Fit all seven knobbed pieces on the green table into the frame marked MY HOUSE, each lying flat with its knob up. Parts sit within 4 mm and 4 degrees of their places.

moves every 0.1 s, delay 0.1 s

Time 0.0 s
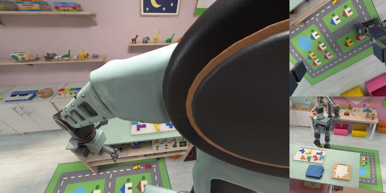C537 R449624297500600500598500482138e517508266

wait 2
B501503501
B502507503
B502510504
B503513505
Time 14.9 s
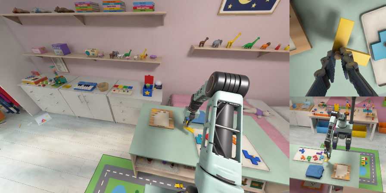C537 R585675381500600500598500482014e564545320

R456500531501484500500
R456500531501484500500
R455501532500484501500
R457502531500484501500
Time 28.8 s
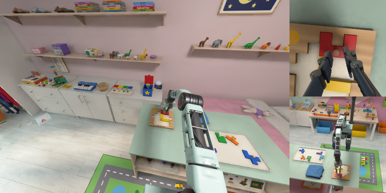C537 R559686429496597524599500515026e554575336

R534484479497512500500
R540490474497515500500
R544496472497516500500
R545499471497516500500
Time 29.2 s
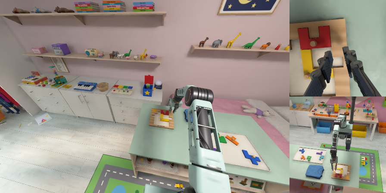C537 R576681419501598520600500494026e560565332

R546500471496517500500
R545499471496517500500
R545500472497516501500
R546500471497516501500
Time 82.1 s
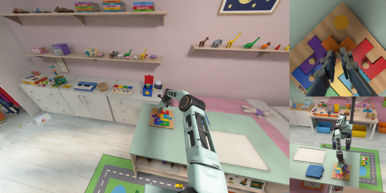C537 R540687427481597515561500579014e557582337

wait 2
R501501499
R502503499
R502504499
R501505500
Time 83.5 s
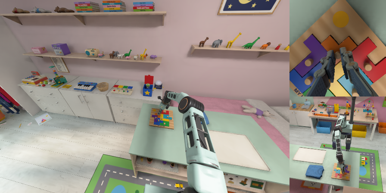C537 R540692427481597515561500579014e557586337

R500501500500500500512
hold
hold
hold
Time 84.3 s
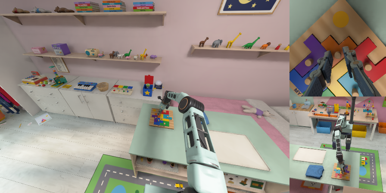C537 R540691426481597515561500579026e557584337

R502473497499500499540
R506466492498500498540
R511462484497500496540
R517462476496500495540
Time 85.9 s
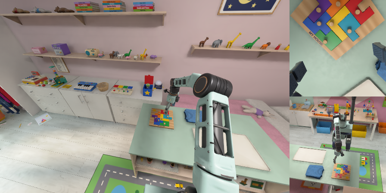C537 R557657403500600500561500579138e560549324

hold
hold
hold
hold
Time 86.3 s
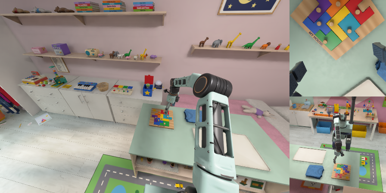C537 R557657403500600500561500579138e560549324

hold
hold
hold
hold
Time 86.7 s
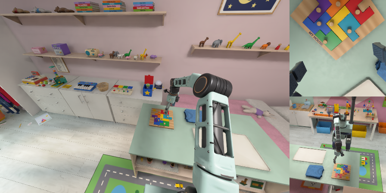C537 R557657403500600500561500579138e560549324

done
